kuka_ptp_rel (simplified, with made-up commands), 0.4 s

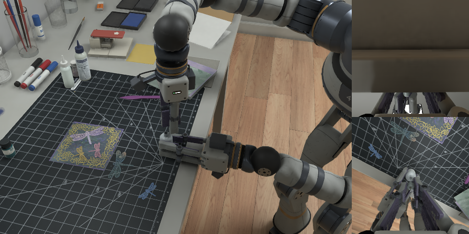R joints 136 35 79 80 -75 -93 -114, 510 -197 87, 1 1 -100, -37 -93 -1, 16. L joints 54 -4 133 87 -160 -18 -3, 521 -198 26, 63 -78 0, 78 63 0, 29. Torso joints 345. Camera 856 292 648, -44 -60 -67, -81 59 0

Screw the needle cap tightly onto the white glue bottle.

R: PTP_REL {A1 -0.45, A2 -0.92, A3 -0.34, A4 -2.98, A5 -0.15, A6 0.08, A7 -2.11}
R: GRIP(10.9)
L: GRIP(23.2)
